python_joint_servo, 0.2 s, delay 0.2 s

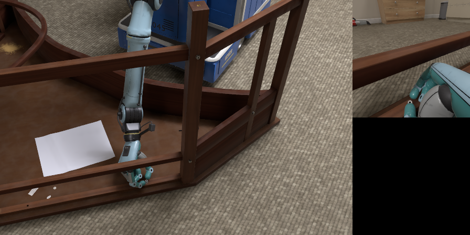R joints -16 104 27 23 -37 -26 70, 973 314 42, 1 58 -82, 100 -2 0, 3, tips 21 40 128, 21 71 130, 8 52 88, -12 48 79, -25 47 71. Camera 1666 824 1287, -60 -34 -72, -51 86 2
arm.servo_j([-0.277, 1.814, 0.471, 0.401, -0.652, -0.452, 1.227])
arm.gripper.move(0.003)
arm.move_thumb(0.021, 0.040, 0.128)
arm.move_index(0.021, 0.071, 0.130)
arm.move_middle(0.008, 0.052, 0.088)
arm.move_ring(-0.012, 0.048, 0.079)
arm.move_little(-0.025, 0.047, 0.071)

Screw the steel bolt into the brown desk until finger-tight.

arm.servo_j([-0.276, 1.812, 0.473, 0.401, -0.651, -0.453, 1.226])
arm.gripper.move(0.000)
arm.move_thumb(0.021, 0.045, 0.128)
arm.move_index(0.022, 0.065, 0.130)
arm.move_ring(-0.012, 0.048, 0.078)
